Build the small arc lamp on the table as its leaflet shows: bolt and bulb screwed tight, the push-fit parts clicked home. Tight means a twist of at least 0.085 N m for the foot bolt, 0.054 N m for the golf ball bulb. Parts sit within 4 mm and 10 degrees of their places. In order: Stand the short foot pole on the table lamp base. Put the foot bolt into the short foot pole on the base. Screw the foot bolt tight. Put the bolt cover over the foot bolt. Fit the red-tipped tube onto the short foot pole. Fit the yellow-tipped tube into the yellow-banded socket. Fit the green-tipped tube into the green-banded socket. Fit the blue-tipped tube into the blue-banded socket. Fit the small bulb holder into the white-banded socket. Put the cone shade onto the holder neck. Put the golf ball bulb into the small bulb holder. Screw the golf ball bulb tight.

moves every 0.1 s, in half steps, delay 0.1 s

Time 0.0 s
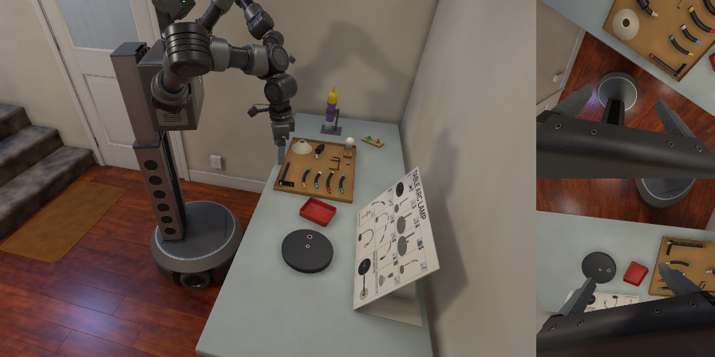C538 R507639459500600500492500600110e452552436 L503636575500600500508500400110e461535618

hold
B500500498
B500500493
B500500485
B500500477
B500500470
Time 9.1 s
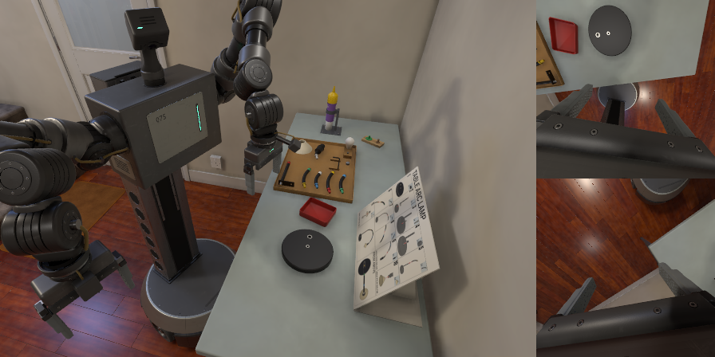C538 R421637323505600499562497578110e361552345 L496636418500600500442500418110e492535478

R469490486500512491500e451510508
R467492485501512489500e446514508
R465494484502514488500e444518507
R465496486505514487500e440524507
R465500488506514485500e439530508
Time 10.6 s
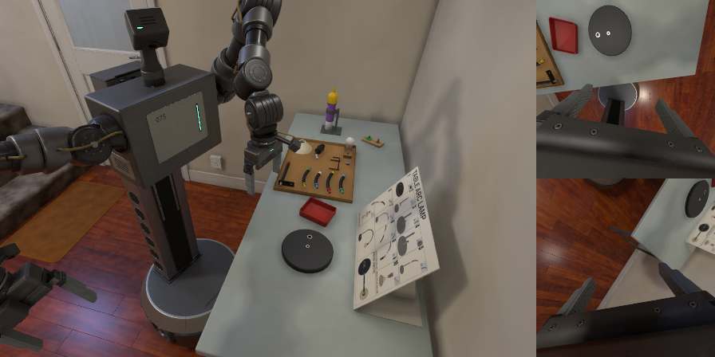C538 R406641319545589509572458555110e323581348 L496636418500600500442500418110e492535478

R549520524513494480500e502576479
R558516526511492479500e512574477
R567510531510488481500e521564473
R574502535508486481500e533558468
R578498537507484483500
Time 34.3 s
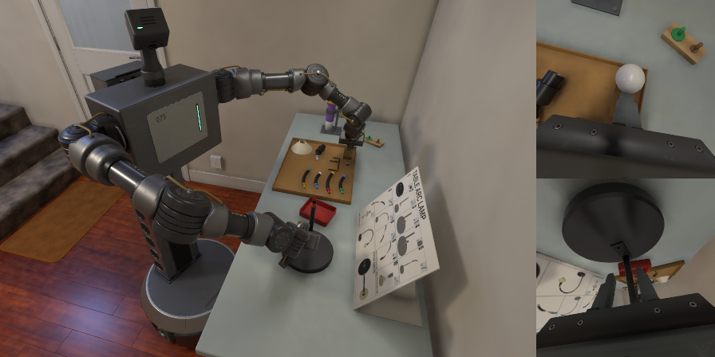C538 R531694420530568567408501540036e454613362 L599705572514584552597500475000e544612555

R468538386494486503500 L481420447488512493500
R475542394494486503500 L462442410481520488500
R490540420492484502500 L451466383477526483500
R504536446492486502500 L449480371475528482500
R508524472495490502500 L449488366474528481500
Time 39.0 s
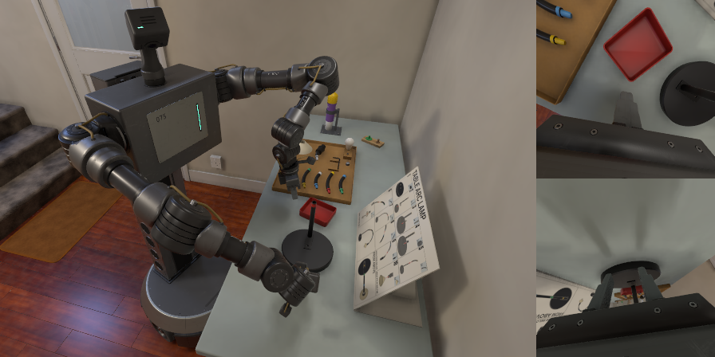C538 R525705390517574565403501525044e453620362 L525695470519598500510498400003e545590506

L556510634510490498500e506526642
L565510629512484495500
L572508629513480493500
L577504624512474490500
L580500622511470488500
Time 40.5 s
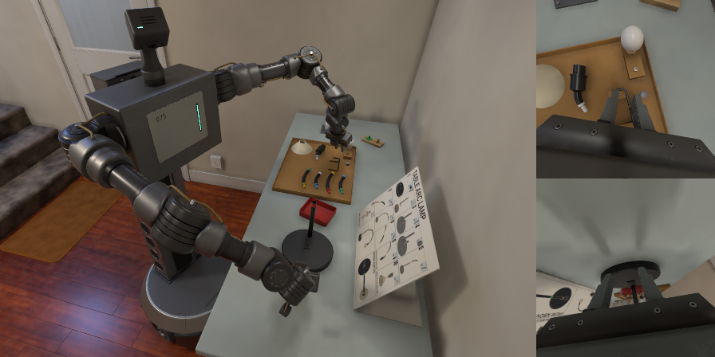C538 R525705390517574565403501525044e453620362 L583696556526588539576507435024e538600568

L559534552505474487500e520540467
L530548520e513542475
L510538503501496498500
L504516497
hold
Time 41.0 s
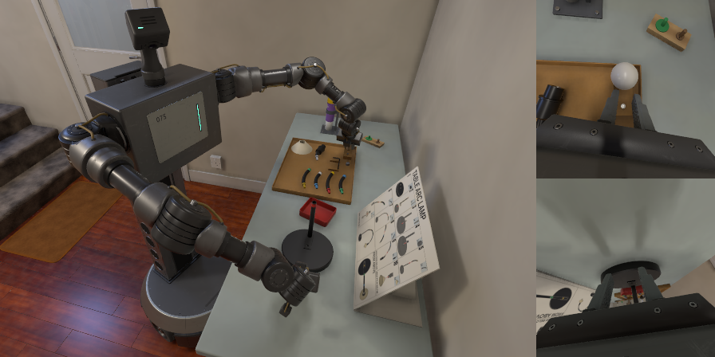C538 R525705390517574565403501525044e453620362 L599703571523584549590501456024e541609563

hold
hold
hold
hold
L498512495501500498500
L496524491499502497500
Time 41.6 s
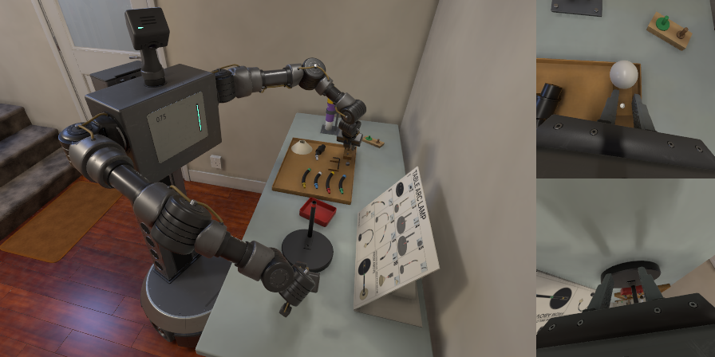C538 R525705390517574565403501525044e453620362 L599704571523584549590501456024e541609562

L496530491
L499524497
L500514500
L500506500
hold
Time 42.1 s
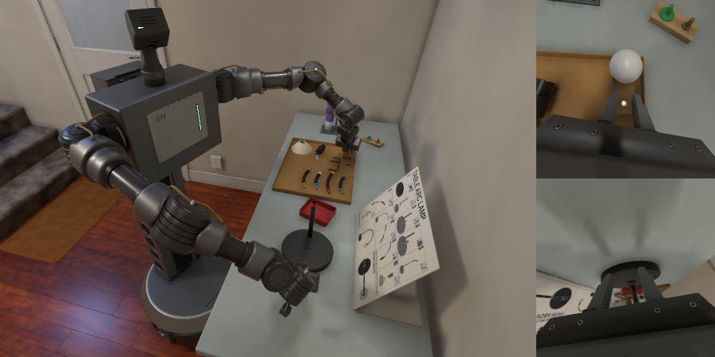C538 R525705390517574565403501525044e453620362 L598709570525584548589499455024e542612561

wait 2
L498500499
L499500497
L499500497
L499500497500500500476
hold
L500500500
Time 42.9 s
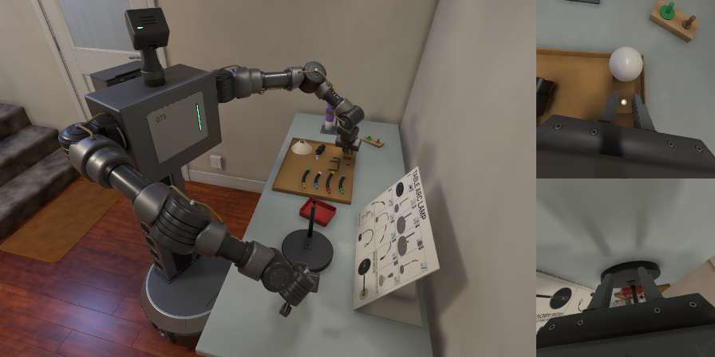C538 R525705390517574565403501525044e453620362 L598710569525584548589499455024e542612561

hold
hold
hold
hold
L500496500
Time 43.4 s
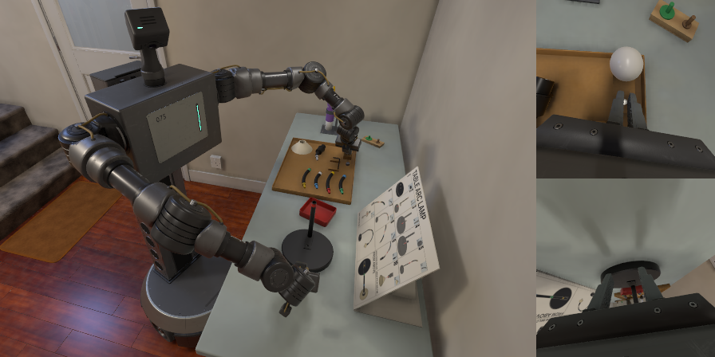C538 R525705390517574565403501525044e453620362 L598710569525584548589499455008e542612561

L500492500
L499484502
L500478500
L498472499
L498470499
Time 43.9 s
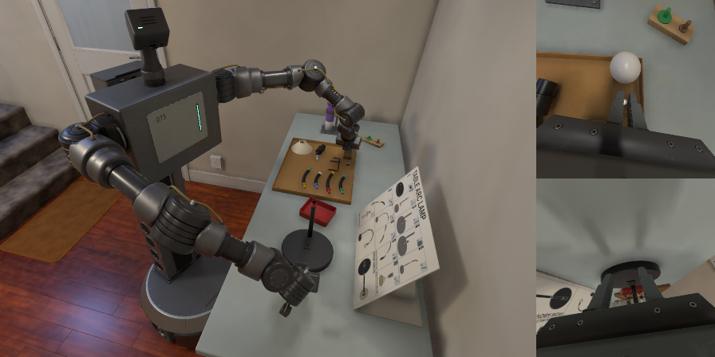C538 R525705390517574565403501525044e453620362 L598706569525584548589499455008e541611562

L500478500
hold
hold
hold
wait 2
R500500500499500502500 L494458490498502499500
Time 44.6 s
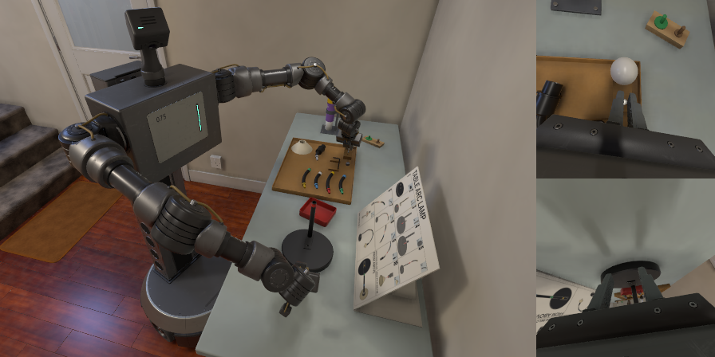C538 R525705390517574565403501525044e453620362 L598703569525584548589499455008e541608563

L485422476493506501500
L465418438479518500500
L444444405468528501500
L430464379459536501500
L427474373455538503500
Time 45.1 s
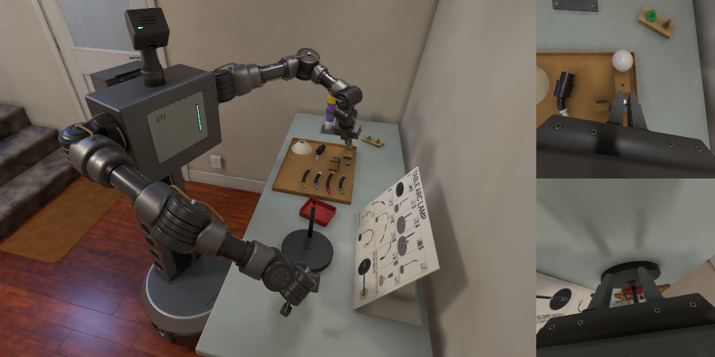C538 R525705390516575565403500525044e453620362 L592690558530589535584493446008e535602574

L426480370455538503500
L424478369455538503500
L423480368458536503500e475504530
L423482371462534500500e488502514
L423484368466534500500e500500500
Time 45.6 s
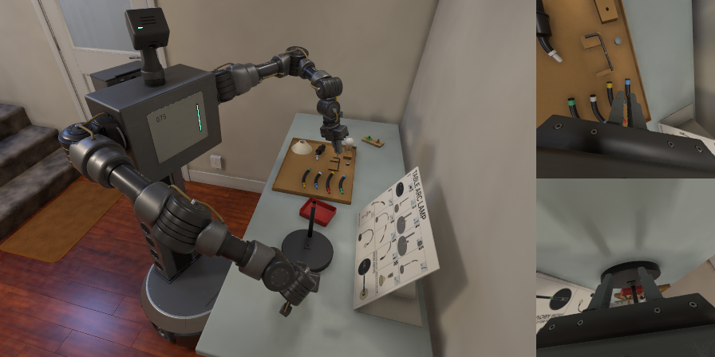C538 R525705390516575565403500525044e453620362 L574684527532594491564471429008e527603586

L423488368470532500500e513498484
L424492369476528499500e527494467
L425494372480526499500e539492448
L424496374486524497500e550490427
L424502374490522497500e559486402
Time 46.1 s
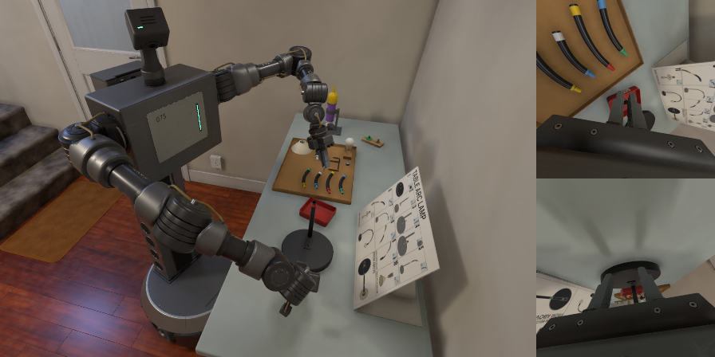C538 R525705390516575565403500525044e453620362 L555681496527589463545454423008e531602580

L426506375496518495500e566484372
L428510376503514495500e565474340
L430512379508512493500e556470305
L432514380514510491500e537466277
L434516381521506491500e509460253
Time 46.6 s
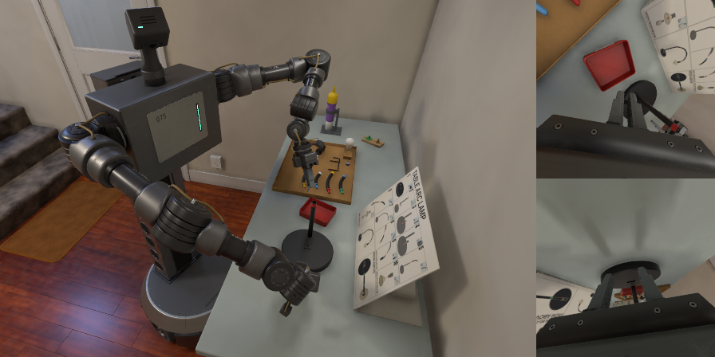C538 R525706390516575565403500525044e453620362 L537683465525587458531451418008e546596545

L438520381525504491500e474462242
L445522382533502488500
L455524381540500485500
L475528385547496480500
L502530397554494474500e370516305
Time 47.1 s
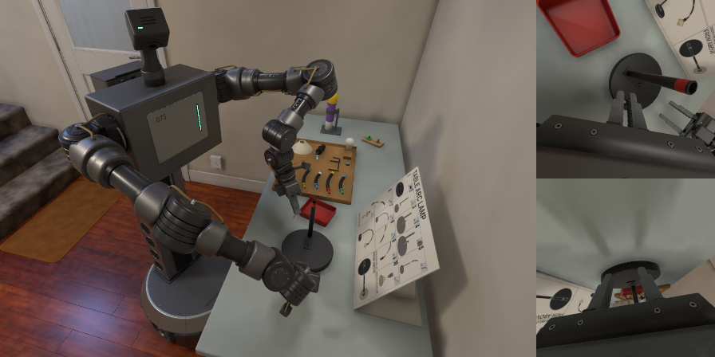C538 R525705390516575565403500525044e453620362 L523688436532592478525470408008e538589485

L551532434549492472500e388530357
L586536471538494470500e424544412
L576548497522498480500
L543554505509500491500
L514540503502502496500
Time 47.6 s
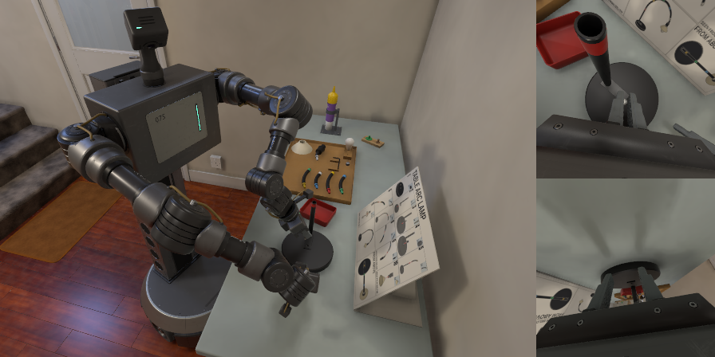C538 R525705389517574565403500525044e453620362 L534697421551585513527499404008e515597453

L504516502
hold
hold
hold
hold
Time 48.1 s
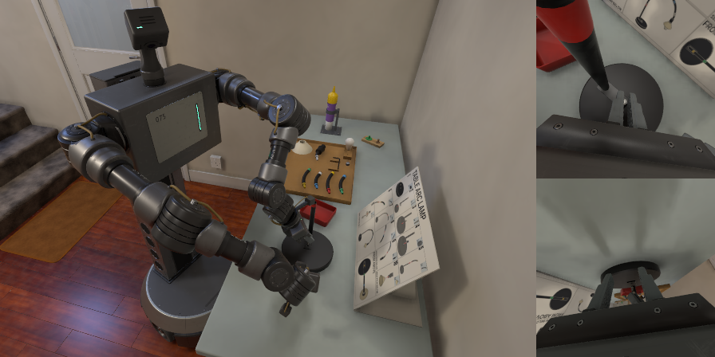C538 R525705390517575565403500525044e453620362 L536702422553584514526499403008e514602453

hold
hold
L500504500
L501508503502498501500
L499512502
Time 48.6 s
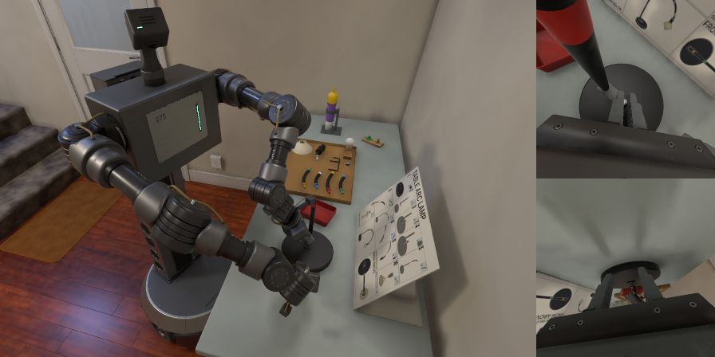C538 R525705390517575565403500525044e453620362 L536702422553584514526499403008e514602453

L499510502
L499512502
L499512502
L499514502
L500512500
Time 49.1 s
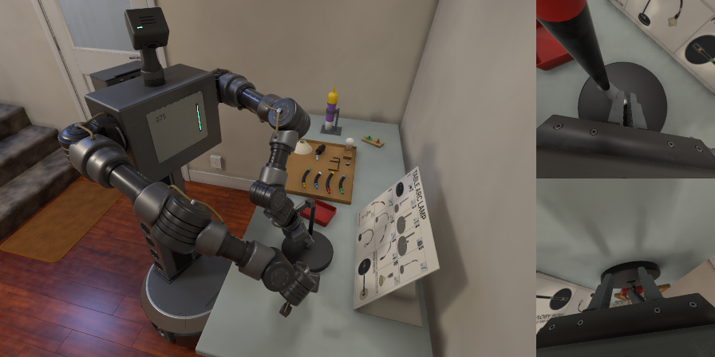C538 R525705390517575565403500525044e453620362 L536705422552584515527500404008e514605452

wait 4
L500500500
hold
hold
hold
L500504500
L500508500
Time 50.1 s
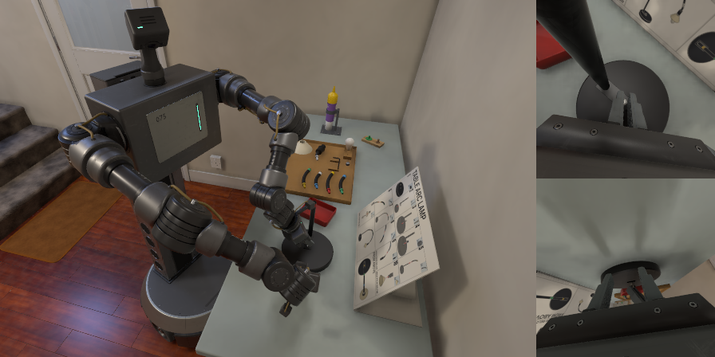C538 R525705390516575565403500525044e453620362 L536707422552584515527500404008e514606452

L500508500
L500504500500500500512
hold
hold
hold
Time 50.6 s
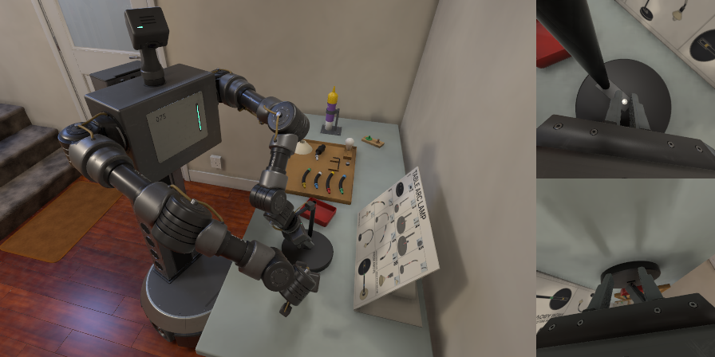C538 R525705390517575565403500525044e453620362 L536708422552584515527500404020e514607452

hold
hold
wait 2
R487492507484488487500e490474481 L482460495
R475482514467474476500e483446468 L464422495497500501500
R463472519456462468500e478424465 L446406517495494504500
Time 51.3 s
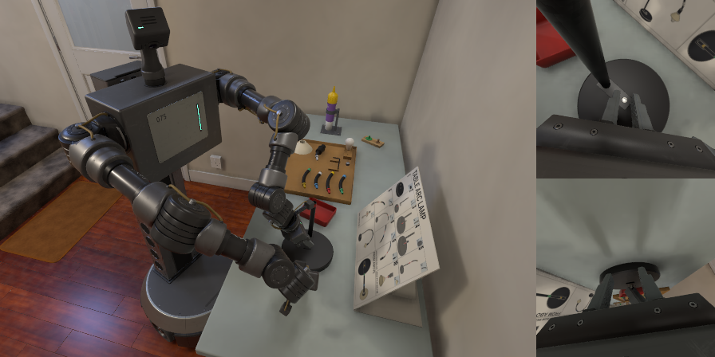C538 R524705391517577561402506520044e453619361 L534704422552584515527500404020e513605452

R458472519453458464478e477426470 L441424552492488507500e510414524
R465474520453456461500e477436474 L449462593489480512500e533430545
R469474520453452464500e483444484 L460494622484476517500e557446568
R476478519459448467500e490460493 L480516636480476521500e584478599
R482478517461444470500e496462500 L499516638475478521511
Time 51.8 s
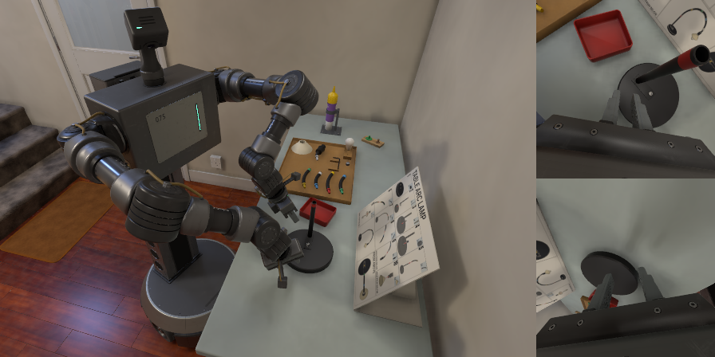C538 R515698395526590535410535475044e447602354 L522692440543590512539494408020e520587460

R486482518465440472500 L518514636473480522500
R488484519468438474500e502478505 L529512633473484522500
R491486518472436476500e497480501 L542512631474486520500
R493486517474434477500 L548512627475488516500
R498486517478432477500e499486502 L553510621479490514500
